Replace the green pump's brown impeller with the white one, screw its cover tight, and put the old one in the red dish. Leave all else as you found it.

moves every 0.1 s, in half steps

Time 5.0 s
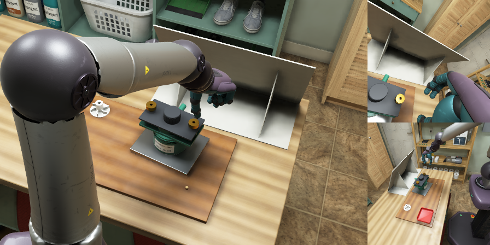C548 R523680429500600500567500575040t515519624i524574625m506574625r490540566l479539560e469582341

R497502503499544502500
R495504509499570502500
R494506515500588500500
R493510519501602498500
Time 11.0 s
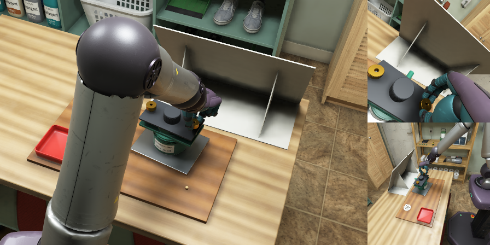C548 R518703439501600499542500591018t516529624i524562625m506562625r490542556l478542551e487588355

R499498496501448502500e616528441
R500500494501438502500e633544433
R498500493501426502500
R497498495499414502500
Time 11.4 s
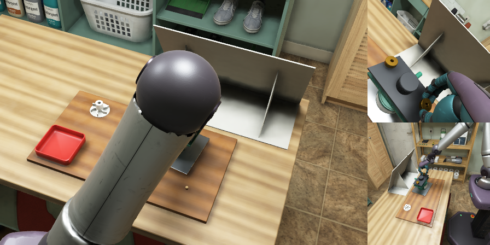C548 R518703439502600500511500599018t515529624i524562625m506562625r490542556l478542551e506593345

R499498496499398504500e673620427
R499496496499380504500
R502496494501364504500
R502496494501356504500
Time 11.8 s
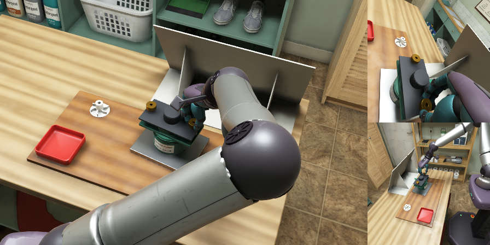C548 R518703439502600499452502587018t515529624i524561625m506562625r490542556l478542551e533613337

R502496494501352502500
R502498494501352502500
R501498496499352502500
R501498496498352501500
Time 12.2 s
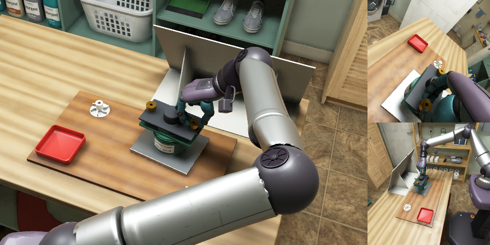C548 R518702439501600501403500525018t515529624i524562625m506562625r490542556l478542551e544634348

R499498496498352499500
R499498496498352499500e464542631
R499498496498352499500t501520494r500501499e444506621
R499498498498352499500t501518495i498489497m500489496e430478609
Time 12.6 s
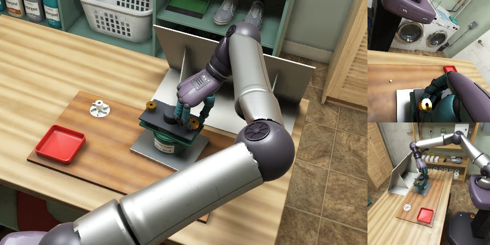C548 R518703439500600501415501447018t515529624i524561625m506562625r490542556l478542551e539641369

R499496498499368498500t501514496i498491497m500491496
R501496498499392498500t502518495i498491497m500490496
R501498498498428499500t502521493i498489496m499489495
R501498498498460499500t502522493m499488495
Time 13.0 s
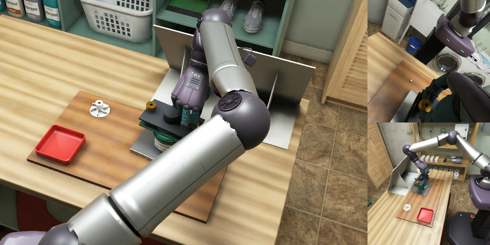C548 R518702439500600501464501407018t515528624i523561625m506561625r490543556l478542551e531637379

Rm499489495
Rt501515496i499492498m500492497
hold
hold
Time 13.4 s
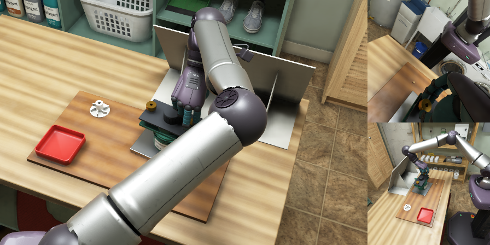C548 R518702439500600500471500404018t515528624i524561626m506561625r490543556l478542551e530637380

Rt500510498i499495498m500495498
R501498498500502500500t500502499i500499499m500499499
R501498498500500500500t500499500i500502500m500501500
R501498498500502500500t500497500i500504500m500503500
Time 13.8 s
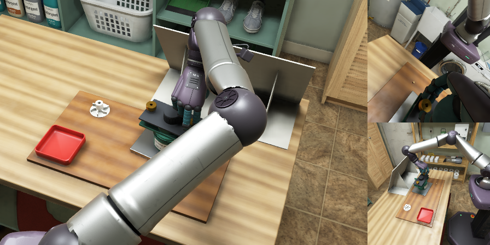C548 R518702439500600500470500405022t515526624i524563625m506563625r490543556l478542551e530637380

R499494498500522500500t500494500i500508500m500508500r500500501l500500501
R499492498500548500500m500509500r500499504l500499504
R499490498500588500500t500499500m500506500r500497505l501497504
R499490498502620501500m500501500r500498506l500499504
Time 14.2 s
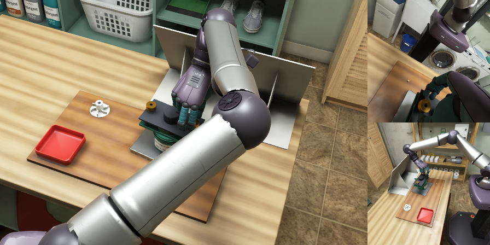C548 R518701439500600500444500417034t515522624i524570625m506571625r490540560l478539554e531636378

R501492498502644501500r500500504l500500503e545484413
R499494498502654501500r500500504l500500503e545472390
R499496498501660502500r500500502
R499496498501660502500r500500502l501500502
